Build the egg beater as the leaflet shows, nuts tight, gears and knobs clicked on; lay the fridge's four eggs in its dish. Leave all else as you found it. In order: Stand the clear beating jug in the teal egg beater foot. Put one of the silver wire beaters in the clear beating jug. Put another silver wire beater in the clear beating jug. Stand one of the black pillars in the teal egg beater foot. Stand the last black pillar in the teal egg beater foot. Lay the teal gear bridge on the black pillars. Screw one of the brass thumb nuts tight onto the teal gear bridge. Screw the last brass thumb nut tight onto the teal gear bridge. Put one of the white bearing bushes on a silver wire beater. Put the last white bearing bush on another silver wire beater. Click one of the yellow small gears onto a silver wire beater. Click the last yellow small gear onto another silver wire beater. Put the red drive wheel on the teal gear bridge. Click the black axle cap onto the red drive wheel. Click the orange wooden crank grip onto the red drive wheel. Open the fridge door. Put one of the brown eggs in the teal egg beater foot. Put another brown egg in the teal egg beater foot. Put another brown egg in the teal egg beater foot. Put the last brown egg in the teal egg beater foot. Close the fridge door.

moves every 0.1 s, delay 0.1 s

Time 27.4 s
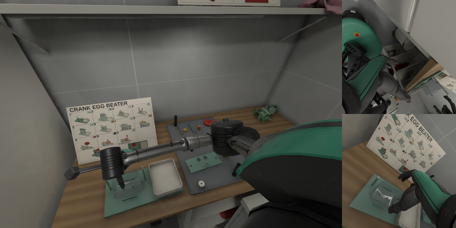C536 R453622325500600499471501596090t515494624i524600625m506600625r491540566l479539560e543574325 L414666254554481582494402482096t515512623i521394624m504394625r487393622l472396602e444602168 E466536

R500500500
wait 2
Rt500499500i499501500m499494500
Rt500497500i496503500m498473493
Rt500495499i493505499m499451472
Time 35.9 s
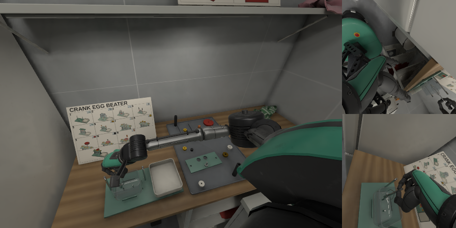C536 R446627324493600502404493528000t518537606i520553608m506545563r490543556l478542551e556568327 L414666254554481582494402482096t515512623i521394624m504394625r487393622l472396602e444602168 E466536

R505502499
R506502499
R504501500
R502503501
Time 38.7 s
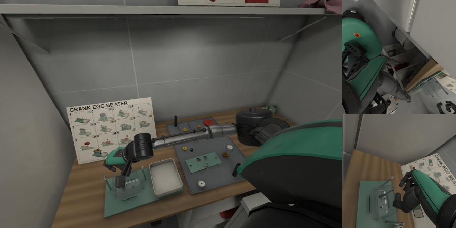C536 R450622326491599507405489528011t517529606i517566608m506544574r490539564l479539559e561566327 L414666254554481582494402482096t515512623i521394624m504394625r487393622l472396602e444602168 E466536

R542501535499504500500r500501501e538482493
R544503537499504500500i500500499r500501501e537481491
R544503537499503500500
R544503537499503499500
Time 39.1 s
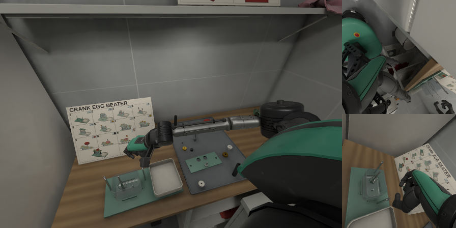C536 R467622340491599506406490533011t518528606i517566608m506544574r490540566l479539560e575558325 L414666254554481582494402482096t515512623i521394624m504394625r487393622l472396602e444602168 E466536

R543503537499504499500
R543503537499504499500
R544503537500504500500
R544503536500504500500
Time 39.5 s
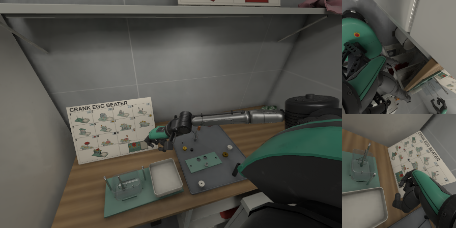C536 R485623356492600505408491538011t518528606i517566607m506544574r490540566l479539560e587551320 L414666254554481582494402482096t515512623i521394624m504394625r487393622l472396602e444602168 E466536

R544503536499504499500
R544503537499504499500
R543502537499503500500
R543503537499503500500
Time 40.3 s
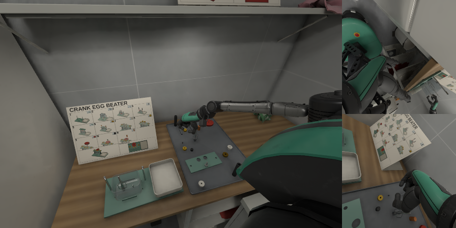C536 R520625385493600504413492548011t518528606i517566607m506544574r490540566l479539560e595546315 L414666254554481582494402482096t515512623i521394624m504394625r487393622l472396602e444602168 E466536

R534502529499503500500
R527502523500502499500
R516501514
R506500506500501500500
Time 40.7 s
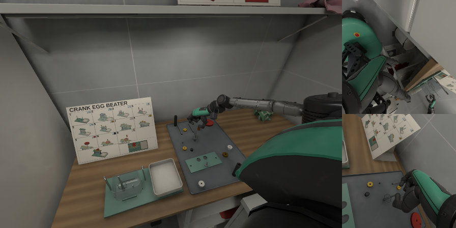C536 R535626398494600504415493551011t518528606i517566607m506544574r490540566l479539560e594548316 L414666253554481582494402482096t515512623i521394624m504394625r487393622l472396602e444602168 E466536

R501499500500501500500
R500499499
hold
hold
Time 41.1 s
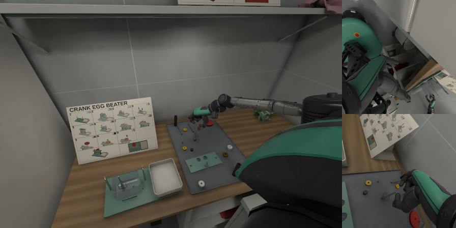C536 R536626398494600504415493552011t518528606i517566607m506544574r490540566l479539560e593548316 L414666254554481582494402482096t515512623i521394624m504394625r487393622l472396602e444602168 E466536

R500508501e496501504
R500517502
R499522502
R500522501t500503500i500498500
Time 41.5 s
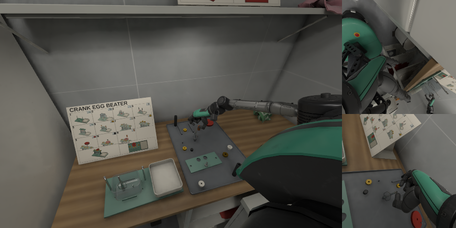C536 R536631399494600504415493552011t518528606i517566607m506544574r490540566l479539560e592549317 L414666254554481582494402482096t515512623i521394624m504394625r487393622l472396602e444602168 E466536

R500515500t500505500i501495500
R500506500
R500502500i501495500
R500501500i500495500
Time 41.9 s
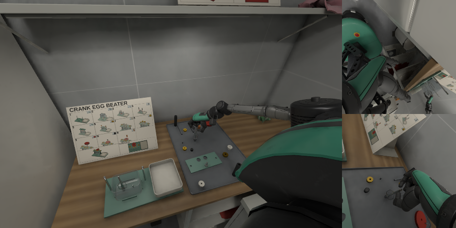C536 R536636399494600504415493552005t518532606i518562608m506544574r490540566l479539560e590552318 L414666254554481582494402482096t515512623i521394624m504394625r487393622l472396602e444602168 E466536

R500501500t500501500i500495500
R500501500t500502500i500495500
Rt500503500i501495500
Rt500503500i501495500
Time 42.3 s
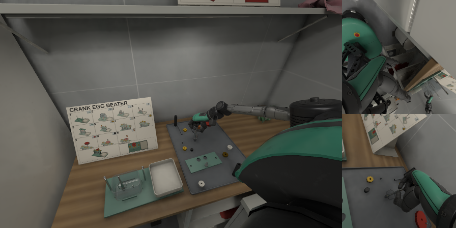C536 R536636399494600504415493552001t518534607i519556608m507544574r490540566l479539560e590552318 L414666254554481582494402482096t515512623i521394624m504394625r487393622l472396602e444602168 E466536

Rt500503500
Rt500501498i500498498l500500499
R500498499t501506496i501495496m500500498r500500498l500500497
R497489497t502510493i502491493m500500497r500500497
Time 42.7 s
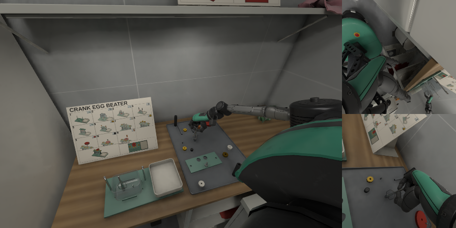C536 R536636399494600504415493552000t517536606i519553608m507544574r490540566l479539559e590552318 L414666254554481582494402482096t515512623i521394624m504394625r487393622l472396602e444602168 E466536

R491478492m500500497r500500497l501500497
R478475480t501510495i502491495m500500497r500500497l501501498
R466478469t500506498i501494498m500500497r500500497l501501498
R460481463t500507497i501493497m500500497r500500497l500500498
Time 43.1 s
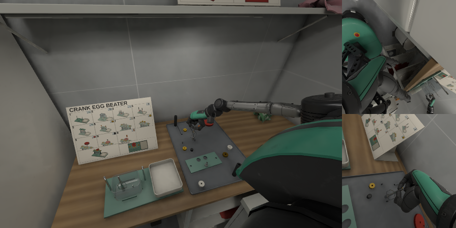C536 R532630395494600504415493552000t518536606i519553607m507544570r490540562l479540556e593548316 L414666253554481582494402482096t515512623i521394624m504394625r487393622l472396602e444602168 E466536

R459481463t501508496i502492495m500500497r500500497l500500498
R459481463t501510495i502491494m500500497l500500498
R459481463t501511494i501490493m500500497r500501498l500501498
R459481464i500490493m500500497r500501498l500501498
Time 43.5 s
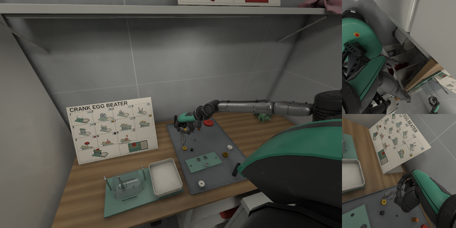C536 R513621378494600504415493552000t517536606i521552608m507544566r490540559l479540553e597544314 L414666254554481582494402482096t515512623i521394624m504394625r487393622l472396602e444602168 E466536

R459481463t502511494m500501498
R459481463m500501498r500501499l500501499
R459481463e489502510
R459482463
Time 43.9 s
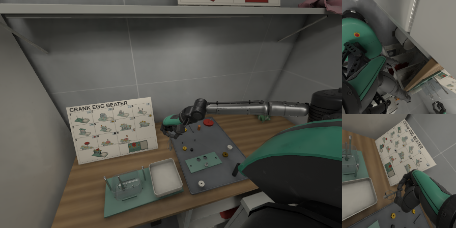C536 R496613362494600504415493552000t518536606i520552608m507545563r490541557l478542551e595544315 L414666254554481582494402482096t515512623i521394624m504394625r487393622l472396602e444602168 E466536

R459481464r499501499
R459481463
R459480464
R459481463
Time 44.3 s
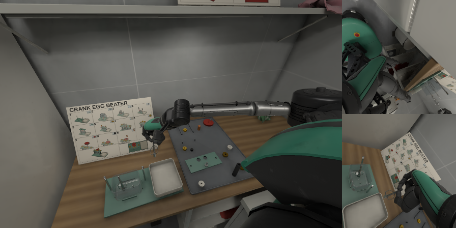C536 R481606349494600504415493552000t518536606i520552608m507545562r490542556l478542551e588547321 L414666254554481582494402482096t515512623i521394624m504394625r487393622l472396602e444602168 E466536

R460483463
R462494465t501509495i501491494r500501500e462511517
R466509469t502508496i501492495
R479530481t501505498i500496497r500501499l500500499
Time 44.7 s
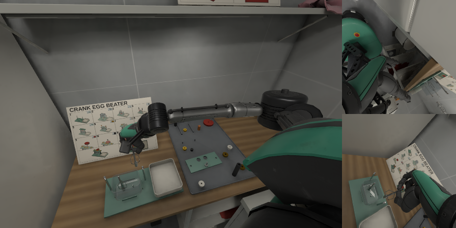C536 R465600333494600504415493552000t518536606i520552608m507545562r490542556l478542551e574552328 L414666254554481582494402482096t515512623i521394624m504394625r487393622l472396602e444602168 E466536

R492546492
R500551499i500495496
R502546499t501506497i500494496
R502535500t501508496i501493495
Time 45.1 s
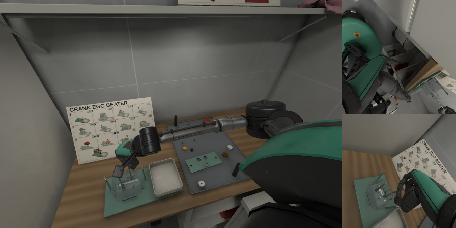C536 R459616328494600503415493552000t518536606i520553608m507545562r490543555l478542550e567560328 L414666254554481582494402482096t515512623i521394624m504394625r487393622l472396602e445602168 E466536

R500524500t502509496i502492495
R499512500t502508496
Rt501504498i500495497
Ri497495497
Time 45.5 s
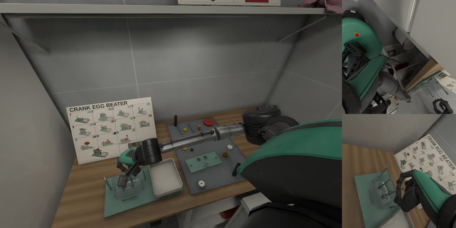C536 R459627328494600503415493552000t518537606i523552608m507545562r490543555l478542550e566564327 L414666254554481582494402482096t515512623i521394624m504394625r487393622l472396602e444602168 E466536

R501499500t501504498
hold
Rt501505497
Rt501505498i501496497
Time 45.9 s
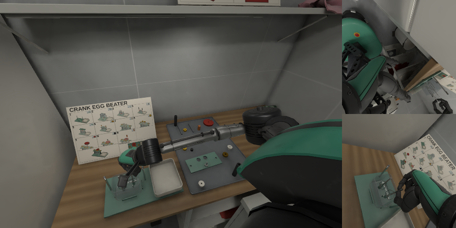C536 R459627328494600504415493552000t518536606i519552608m507545562r490543555l478542550e566564327 L414666254554481582494402482096t515512623i521394624m504394625r487393622l472396602e444602168 E466536

hold
Re499497501
R499501499i500495497
R497502499
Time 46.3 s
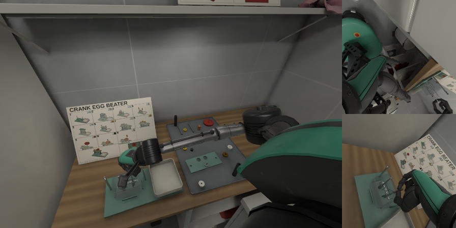C536 R459627328494600504415493552000t519536606i520553608m507545562r490543555l478542550e566564327 L414666254554481582494402482096t515512623i521394624m504394625r487393622l472396602e444602168 E466536

R497503498
R497502499
R498503500
R499504501
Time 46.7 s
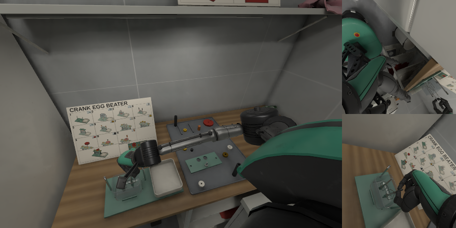C536 R458629328494600504415493552000t519536606i519553608m507545562r490543555l478542550e565565327 L414666254554481582494402482096t515512623i521394624m504394625r487393622l472396602e444602168 E466536

R500504501
R500504501
Rt500506497i501494496
Rt500507497i501493496l501500501
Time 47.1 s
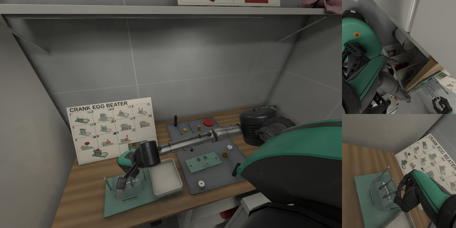C536 R457630328494600504415493552000t519536606i519553608m507545562r490543555l478542550e564566327 L414666254554481582494402482096t515512623i521394624m504394625r487393622l472396602e444602168 E466536

Rt501508496i502492495
Rt501509495i502491494
R501501500t501511494i502489493
R501497500
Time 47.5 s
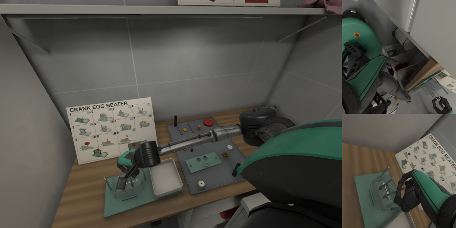C536 R457630328494600504415493552000t519536606i520553607m507545562r490543555l478542551e564566327 L414666254554481582494402482096t515512623i521394624m504394625r487393622l472396602e444602168 E466536

R501493500
R499491503t501509495i501491494
R499493505t501506497i501494496
R499496504t501504498i500495497
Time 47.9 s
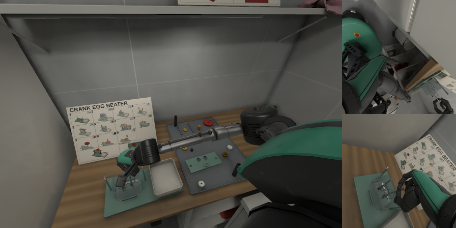C536 R457628329494600504415493552000t518537606i522552608m507545562r490543555l478542551e565565327 L414666254554481582494402482096t515512623i521394624m504394625r487393622l472396602e444602168 E466536

hold
Ri500495497
hold
hold
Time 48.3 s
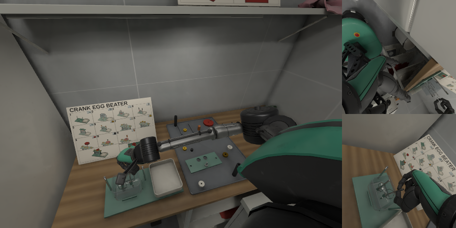C536 R457627329494600504415493552000t519536606i520552608m507545562r490543555l478542551e565564327 L414666254554481582494402482096t515512623i521394624m504394625r487393622l472396602e444602168 E466536

hold
R500500500
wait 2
R502502499
R504504498
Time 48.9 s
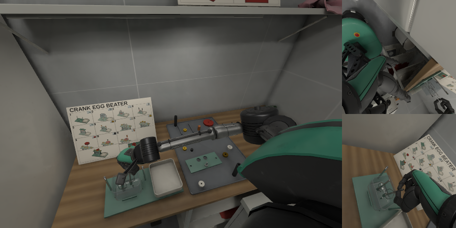C536 R457627330494600504415493552000t519536606i520552608m507545562r490543555l478542551e565564327 L414666254554481582494402482096t515512623i521394624m504394625r487393622l472396602e444602168 E466536

R505504498
R504503498
R502504500
R500505502
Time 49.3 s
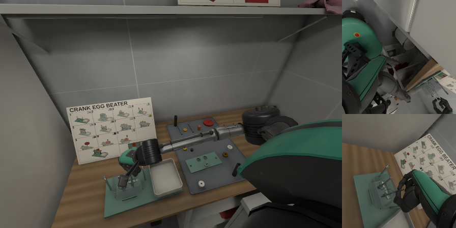C536 R459629329494600504415493552000t519536606i520552608m507545562r490543555l478542551e566565327 L414666254554481582494402482096t515512623i521394624m504394625r487393622l472396602e444602168 E466536

R499505502
R499504501
hold
R500500499
